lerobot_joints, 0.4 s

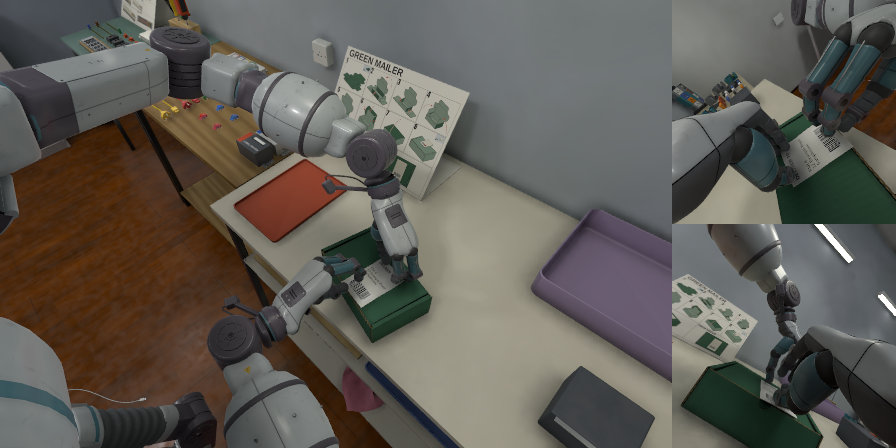R joints 48 38 -85 129 -58 -88 88, 518 -20 114, 77 0 -64, 64 -1 77, 22, tips 21 37 153, 30 79 154, 5 79 154. L joints 97 34 -97 98 100 -47 -44, 624 -41 90, 1 0 -100, 14 99 0, 28, tips 21 -35 153, 30 -83 155, 6 -84 154. Torso joints 488. Base. Camera 295 -381 778, 33 57 -75, 81 -58 -7
{"right_j1.pos": 48.1, "right_j2.pos": 38.4, "right_j3.pos": -85.0, "right_j4.pos": 129.3, "right_j5.pos": -57.6, "right_j6.pos": -87.6, "right_j7.pos": 87.6, "right_grip.pos": 18, "right_thumb_x.pos": 21.4, "right_thumb_y.pos": 36.6, "right_thumb_z.pos": 153.1, "right_index_x.pos": 30.2, "right_index_y.pos": 78.7, "right_index_z.pos": 154.3, "right_middle_x.pos": 5.3, "right_middle_y.pos": 78.8, "right_middle_z.pos": 154.3, "left_j1.pos": 97.3, "left_j2.pos": 33.8, "left_j3.pos": -97.3, "left_j4.pos": 97.9, "left_j5.pos": 100.3, "left_j6.pos": -46.7, "left_j7.pos": -43.6, "left_grip.pos": 24, "left_thumb_x.pos": 20.9, "left_thumb_y.pos": -34.6, "left_thumb_z.pos": 153.2, "left_index_x.pos": 30.1, "left_index_y.pos": -83.2, "left_index_z.pos": 154.6, "left_middle_x.pos": 5.9, "left_middle_y.pos": -83.5, "left_middle_z.pos": 154.3, "t1.pos": 487.7, "forward.pos": 0.0, "left.pos": 0.0, "turn_left.pos": 0.0}

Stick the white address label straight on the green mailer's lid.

{"right_j1.pos": 46.8, "right_j2.pos": 36.6, "right_j3.pos": -85.6, "right_j4.pos": 127.6, "right_j5.pos": -59.4, "right_j6.pos": -87.9, "right_j7.pos": 87.8, "right_grip.pos": 18, "right_thumb_x.pos": 21.1, "right_thumb_y.pos": 36.9, "right_thumb_z.pos": 153.1, "right_index_x.pos": 30.2, "right_index_y.pos": 78.8, "right_index_z.pos": 155.0, "right_middle_x.pos": 5.3, "right_middle_y.pos": 78.7, "right_middle_z.pos": 154.3, "left_j1.pos": 96.9, "left_j2.pos": 33.8, "left_j3.pos": -97.5, "left_j4.pos": 97.7, "left_j5.pos": 100.1, "left_j6.pos": -46.3, "left_j7.pos": -43.9, "left_grip.pos": 28, "left_thumb_x.pos": 21.0, "left_thumb_y.pos": -30.6, "left_thumb_z.pos": 153.2, "left_index_x.pos": 30.1, "left_index_y.pos": -85.7, "left_index_z.pos": 155.6, "left_middle_x.pos": 5.9, "left_middle_y.pos": -83.1, "left_middle_z.pos": 154.6, "t1.pos": 487.2, "forward.pos": -0.1, "left.pos": 0.1, "turn_left.pos": 0.0}
